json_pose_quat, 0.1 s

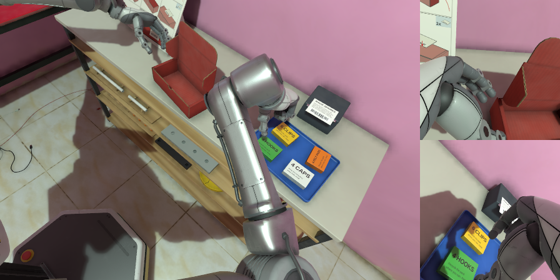R 699 -281 884, 0 -22 -98, 100 -7 2, 39, tips 12 12 134, 17 87 136, 7 47 79, -11 44 71. L 711 196 860, -14 -75 -64, -99 7 13, 53, tips 13 -16 134, 25 -86 135, 7 -86 135, -12 -86 131. Base. Camera 280 -366 1372, 45 30 -84, 66 -75 9
{"right": {"position": [0.699, -0.281, 0.884], "rotation": [0.082, 0.729, 0.675, -0.074], "gripper": 0.039, "thumb": [0.012, 0.012, 0.134], "index": [0.017, 0.087, 0.136], "middle": [0.007, 0.047, 0.079], "ring": [-0.011, 0.044, 0.071]}, "left": {"position": [0.711, 0.196, 0.860], "rotation": [0.347, 0.636, -0.645, 0.242], "gripper": 0.053, "thumb": [0.013, -0.016, 0.134], "index": [0.025, -0.086, 0.135], "middle": [0.007, -0.086, 0.135], "ring": [-0.012, -0.086, 0.131]}, "base": [0.000, 0.000, 0.000]}

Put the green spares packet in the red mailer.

{"right": {"position": [0.699, -0.305, 0.880], "rotation": [0.103, 0.728, 0.668, -0.113], "gripper": 0.042, "thumb": [0.012, 0.010, 0.134], "index": [0.016, 0.092, 0.135], "ring": [-0.011, 0.044, 0.072]}, "left": {"index": [0.025, -0.086, 0.136]}}
